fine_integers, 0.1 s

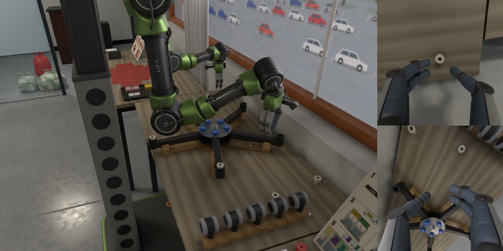R 448 -298 222, 0 0 -100, -86 -51 0, 36, tips 0 -27 146, 12 26 147, -12 26 146. L 573 442 96, 0 0 -100, 27 96 0, 37, tips 0 28 145, 12 -26 146, -12 -27 146. Base. Camera -85 -1026 740, 26 83 -50, 95 -32 -3
44840,-29819,22243,27254,-15609,-32,3586,0,-2717,14553,1152,2584,14659,-1151,2575,14650,57277,44238,9559,-4233,-31102,28,3734,0,2789,14515,1152,-2634,14604,-1151,-2675,14643,0,0,0

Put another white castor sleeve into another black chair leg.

44818,-29882,22199,27253,-15609,-34,3589,0,-2751,14547,1151,2593,14653,-1152,2584,14644,57351,44157,8223,-4234,-31103,33,3756,0,2801,14513,1152,-2583,14609,-1152,-2689,14640,3,0,0
